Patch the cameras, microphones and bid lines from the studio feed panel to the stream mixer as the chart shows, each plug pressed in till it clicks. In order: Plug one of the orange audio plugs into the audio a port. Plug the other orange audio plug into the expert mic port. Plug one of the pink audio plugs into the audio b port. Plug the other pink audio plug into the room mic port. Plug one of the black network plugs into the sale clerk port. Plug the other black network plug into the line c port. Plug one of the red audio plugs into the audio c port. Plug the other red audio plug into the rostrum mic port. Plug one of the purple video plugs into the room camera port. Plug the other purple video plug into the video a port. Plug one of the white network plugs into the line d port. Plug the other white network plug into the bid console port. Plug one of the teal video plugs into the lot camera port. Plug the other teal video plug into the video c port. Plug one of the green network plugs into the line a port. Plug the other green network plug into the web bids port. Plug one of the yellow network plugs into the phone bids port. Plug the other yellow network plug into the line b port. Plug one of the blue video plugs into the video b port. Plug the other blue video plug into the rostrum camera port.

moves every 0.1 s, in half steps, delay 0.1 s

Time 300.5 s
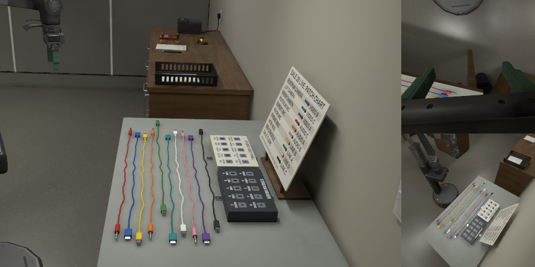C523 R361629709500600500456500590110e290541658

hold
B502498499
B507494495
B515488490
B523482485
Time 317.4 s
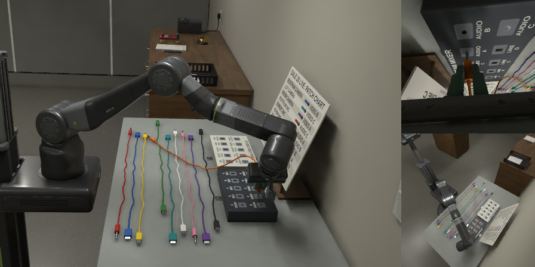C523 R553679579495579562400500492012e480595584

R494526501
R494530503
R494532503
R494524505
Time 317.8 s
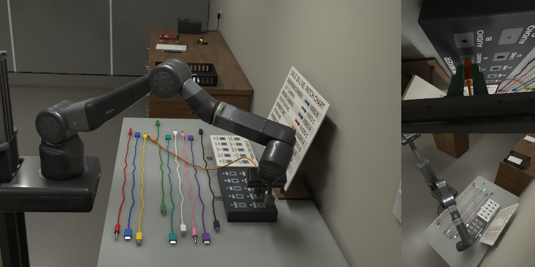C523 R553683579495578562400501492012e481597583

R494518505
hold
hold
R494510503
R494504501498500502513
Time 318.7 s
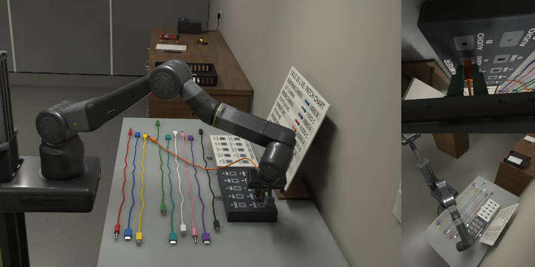C523 R553684579496578562400501492012e481597583

hold
R498496502
hold
hold
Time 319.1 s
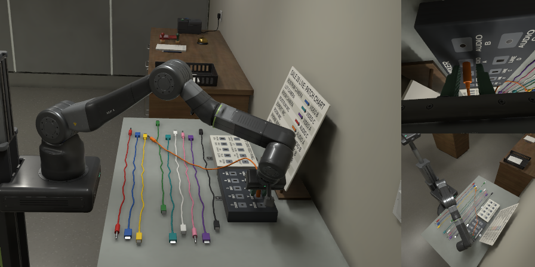C523 R552684579495578562400500492025e481597584

hold
hold
hold
R500500502
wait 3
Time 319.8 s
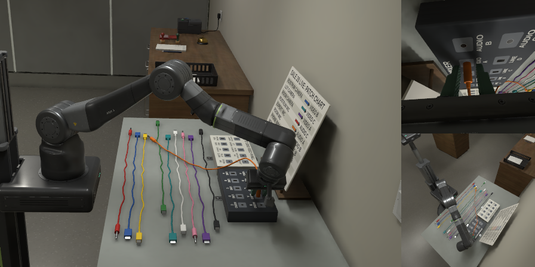C523 R552684579495578562400500492025e481598584

R499484492
R500468480496500500500
R501444470486500499500
R501420466474500498500
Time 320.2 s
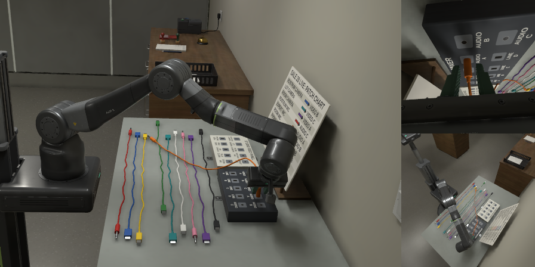C523 R553680576495580560400500492025e480597583

R501402466460500497500
R496398472450504498497
R487412493450514498500
R473436516454526500500
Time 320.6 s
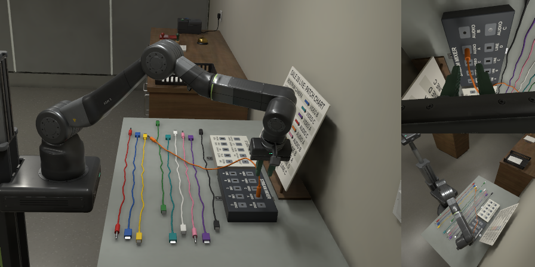C523 R553660569498594533400499495025e474584589

R454468546460542503500
R442494571465554505500
R431510584469560509500
R426516590471564512500
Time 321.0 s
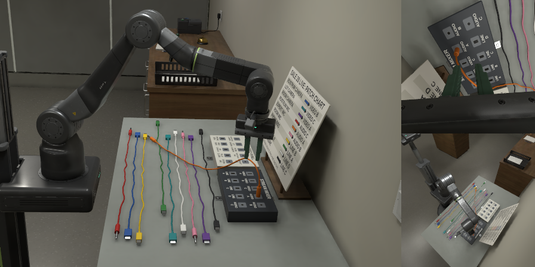C523 R543654580501600506404499528022e461567604

R424518594473566514500
R422518596477566516500
R420518596480566520500
R417516597482568523500
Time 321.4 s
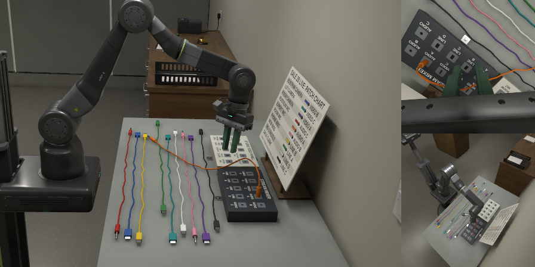C523 R526659600488599489429500570022e452559617

R417518599484568525500
R419518602488566527500
R419516603492566527500
R419516603495568530500
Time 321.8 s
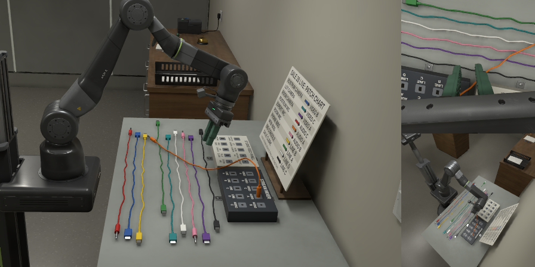C523 R509663622465593489471500596022e451559627

R419516605499568530500
R420516610503568530500
R422514612508568529500
R426512610512568529500
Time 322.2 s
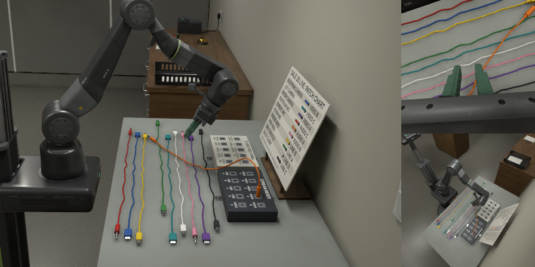C523 R492666645446583511521501598022e451560633

R428512612514568527500
R430512612518568524500
R437516607520566522500
R446522596519558518500
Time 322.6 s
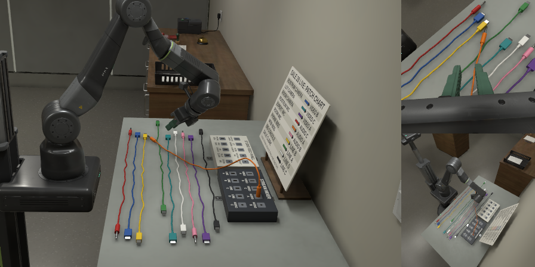C523 R476670669445570546565501576022e448558635

R460540571515540511500
R476556544510524505500
R490554523
R495538510
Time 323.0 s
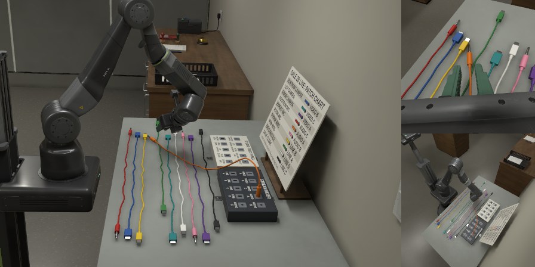C523 R468680682454562564582501557022e449560638

R498518502
R498504500
hold
hold
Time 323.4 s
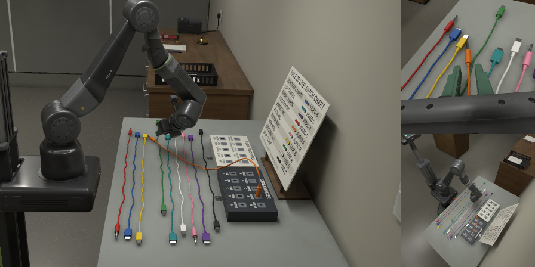C523 R468683683454562564582501557022e453563639

hold
hold
R498500498
R498500496
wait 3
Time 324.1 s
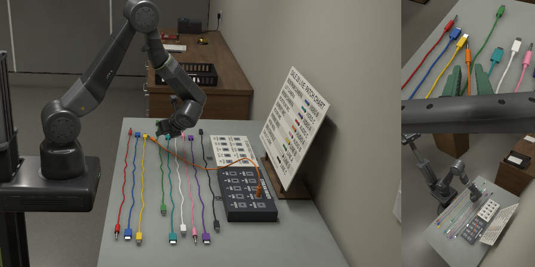C523 R468684683455561564582501557022e453563639

R494502505
R489508513500502500500
R478518526
R471524534500502498500
R471526536502502498500
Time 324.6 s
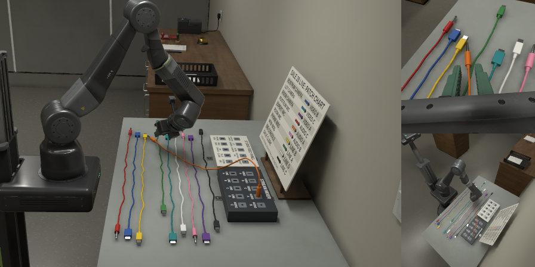C523 R466686686455561565583501556022e453564642

R475526530502502500500
R482526523500502500500
R489522515
R491516507
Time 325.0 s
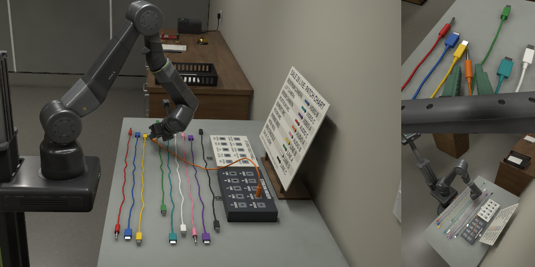C523 R461692693456561566583500555022e455567647

R496510504
R496504502
hold
R498500500500500500478
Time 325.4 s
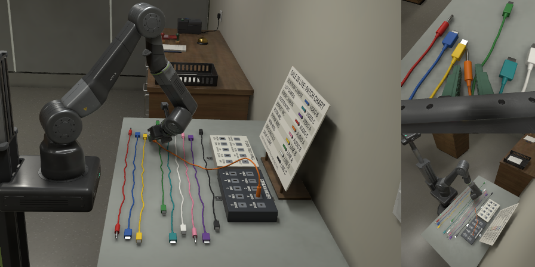C523 R460694694456561566583500555022e456569649

hold
hold
hold
hold
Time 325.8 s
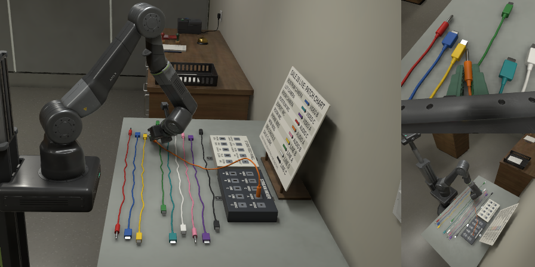C523 R460694694457561566584500555012e456569649

hold
R496486498
R498472496
R513456489494502496500
R534448479487506491500
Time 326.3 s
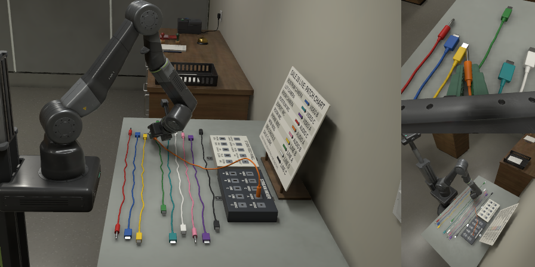C523 R460691694457562565584500555012e454567648

R564452459473510484500
R591462442462514477500
R606468433454518474500
R610468431452518476500
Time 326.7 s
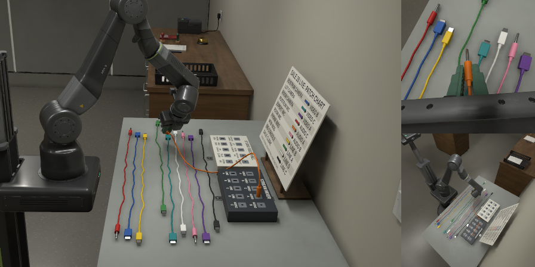C523 R476681684471580553588500548012e443557641

R608466431450518476500
R608466429450518478500
R608468429450518480500
R611470427447518481500
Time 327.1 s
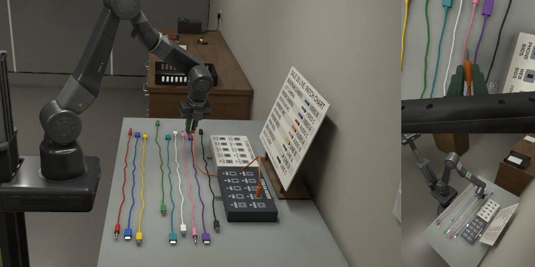C523 R500674669490597523594501535012e438554639

R612474429447518481500
R610478429447518483500
R610480429445518485500
R612482429445518487500
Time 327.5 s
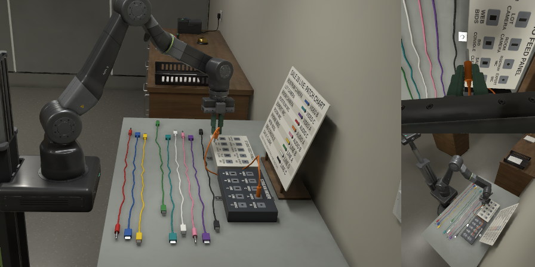C523 R524668654502599485598501522012e446559643

R608486433445518489500
R598492438447516491500
R562516461454510494500
R525540484466504497500
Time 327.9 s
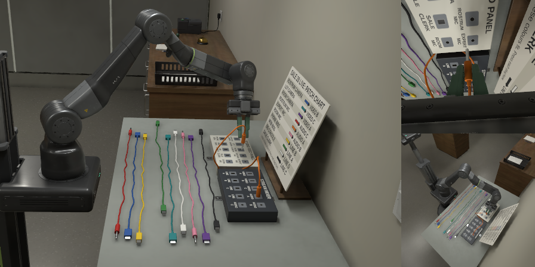C523 R546666641504586449600500509012e462573649

R504540496480500498500
R498528498
R498514498
hold
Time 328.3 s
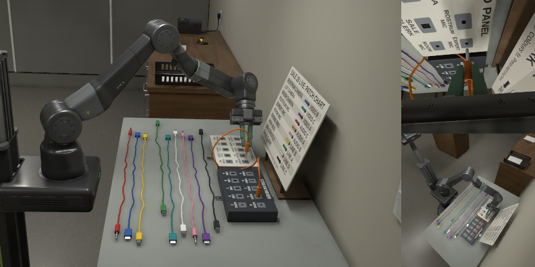C523 R548673640505579439600500508012e468582653

hold
hold
R498502500
R498508500
R498512500500498500500
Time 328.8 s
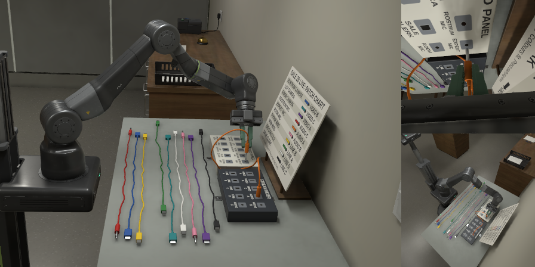C523 R548674640505579439600500508012e468583653

R498514498
R498512498
R498508498
R498504498
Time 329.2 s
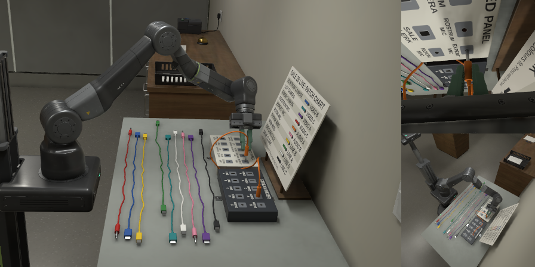C523 R548677640505579439600500509012e469584654

hold
hold
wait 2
R498502500
R498506500
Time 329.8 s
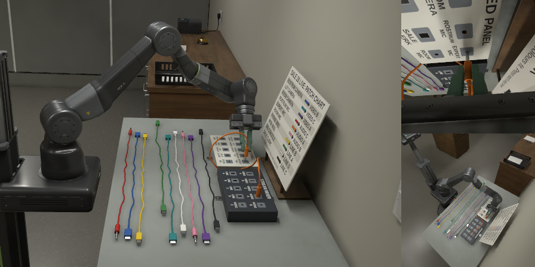C523 R548678640505579439600500509012e469584654

R498514498
R498522498
R498528498
R498526498
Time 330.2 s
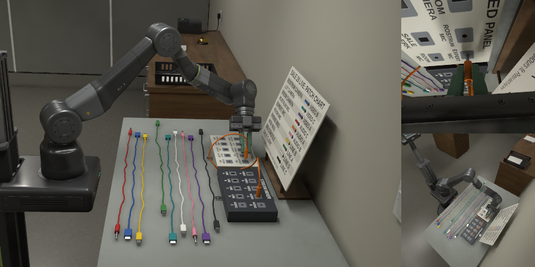C523 R548680640505579438600500509012e470586654

R498530496
R498528496
R498520496
R498520496
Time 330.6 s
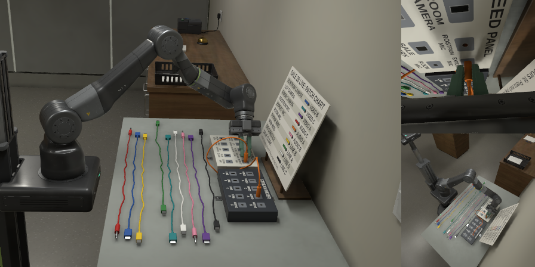C523 R548683640505578438600500509012e471587655

hold
hold
R498512498
R498506498504500500513
hold
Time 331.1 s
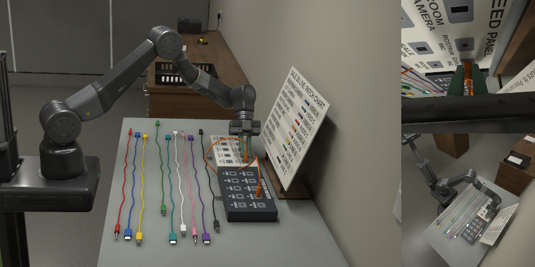C523 R548683640505578437600500509012e471588655

hold
R498504498
hold
hold
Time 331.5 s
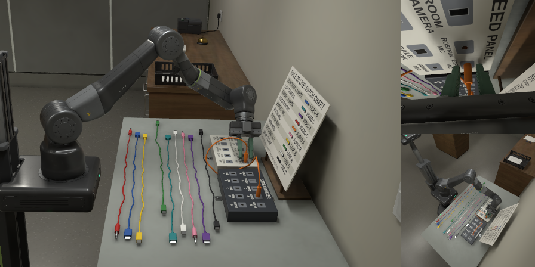C523 R548685640505579438600500509025e471588655

hold
hold
R497486508
R496468520504500500500
R495440532516500501500
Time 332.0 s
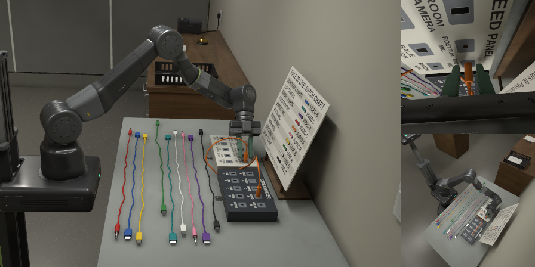C523 R548683641505579439600500509025e471587655

R495416536528500502500
R493398534542498504500
R492394527550494506497
R489408511550482506500
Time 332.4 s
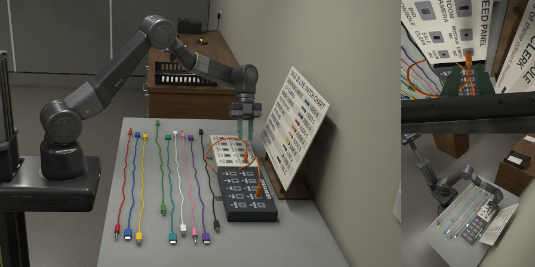C523 R547667648504589455600500509025e464577651

R483434491544470508500
R475464466535454509500
R468486447529440511500
R463500437525434512500
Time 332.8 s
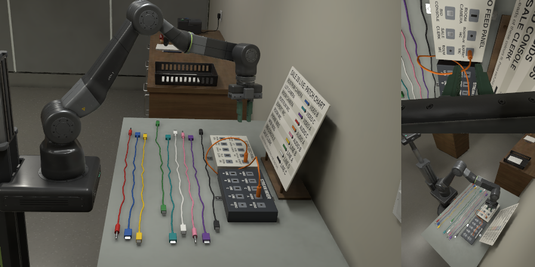C523 R543652647504599487595500532022e455564640

R462504431521432514500
R462504429517430517500
R460504428516428519500
R458502428514430521500
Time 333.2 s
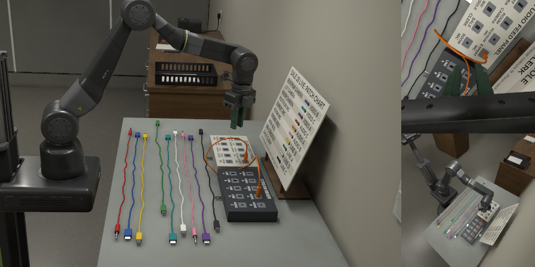C523 R535653633496600504567500574022e452560629

R456502426510430523500
R456502426506430525500
R458504424504430524500
R459504420500428526500
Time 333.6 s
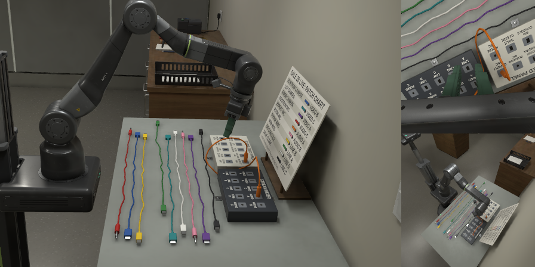C523 R527654617477597505521500598022e455561622

R459502418496428526500
R459502418494430526500
R459502418490430525500
R463502417486430523500
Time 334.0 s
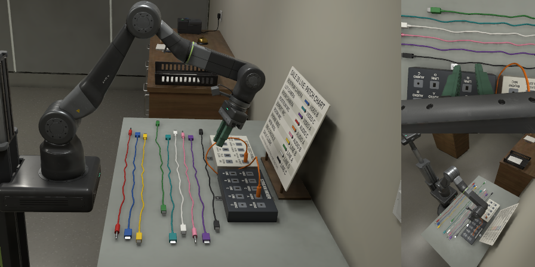C523 R518655599461591488469499595022e458563619

R465500417484428519500
R467500415481428516500
R469498415479428516500
R473498415477428514500
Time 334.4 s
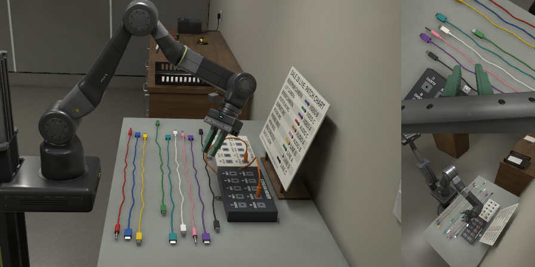C523 R510655581462582458425500567022e454561618

R475500418475430510500
R478506424476434504500
R482516434478440502500
R486530447482452500500
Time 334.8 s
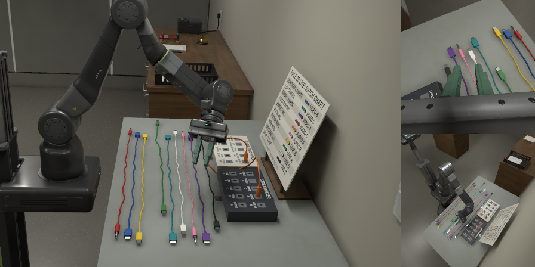C523 R505656563484570430402500522022e446555615

R491546461486462499500
R494564473492474499500
R495576484496486500500
R499582490
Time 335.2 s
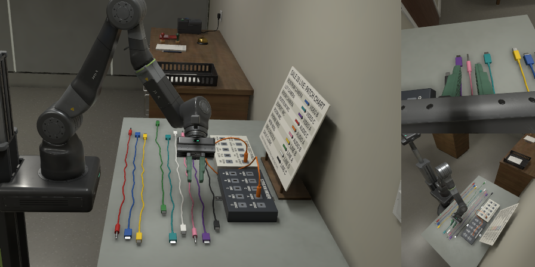C523 R503665554505562422400499494022e447556610

R501580494500498498500
R498560496
R498538498
R498516500
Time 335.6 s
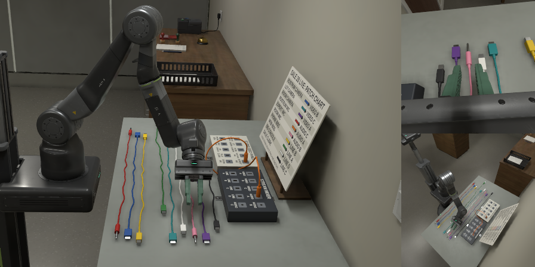C523 R503682552507561421400500491022e459565606

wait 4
R498498502
hold
hold
R498498502
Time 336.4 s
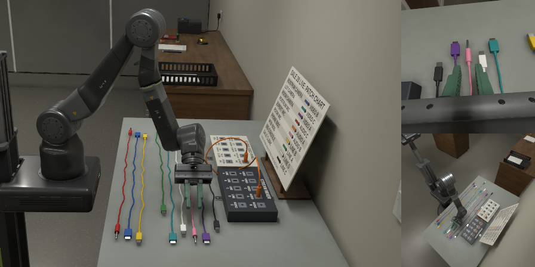C523 R503684552507562422400500491022e461566605

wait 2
R499502494
R499508486
R502516472
R503522460
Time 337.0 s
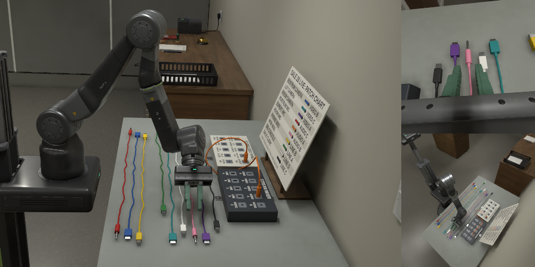C523 R503685550507562422400500491022e461567604

R504526456
R504526458500500500500
R503522470
R500518480
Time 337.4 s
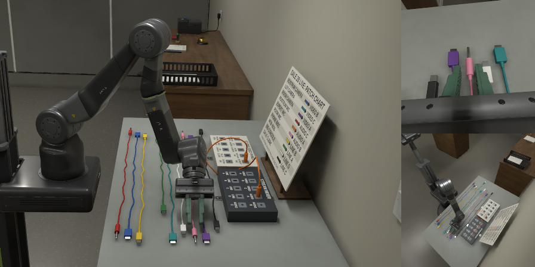C523 R504691540506562422400500492022e465572596

R499514488
R499512492
R498510496
R498506498
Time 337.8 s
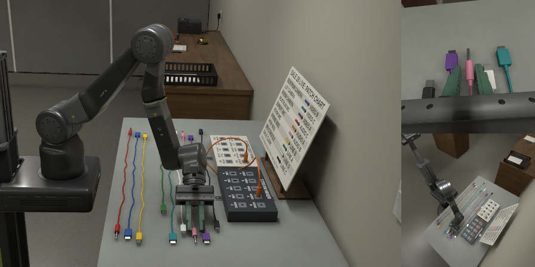C523 R505695538507562422400500491022e467575593

hold
hold
R500498500500500500478
hold
R498498502
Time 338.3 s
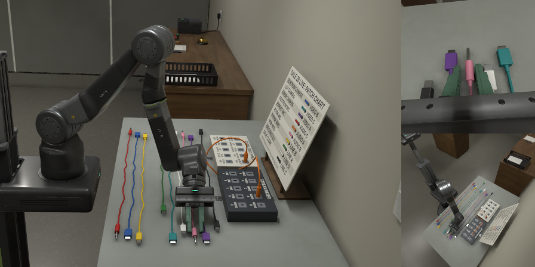C523 R505695537507562422400500491022e467575592

hold
hold
hold
hold
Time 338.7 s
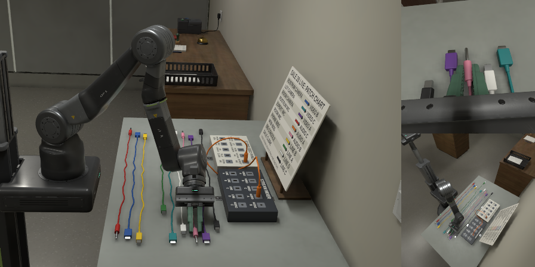C523 R505695537507562422400500491013e467575592

hold
R498484500
R500468502
R507444507508500501500
R517426513518500502500
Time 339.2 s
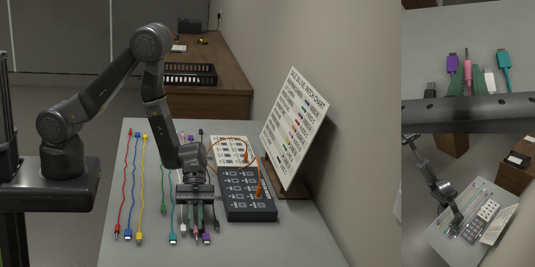C523 R505692537507562422400500491013e465573593

R532416521530502503500
R546416528538502503500
R555418535546500504500
R557422539552500506500
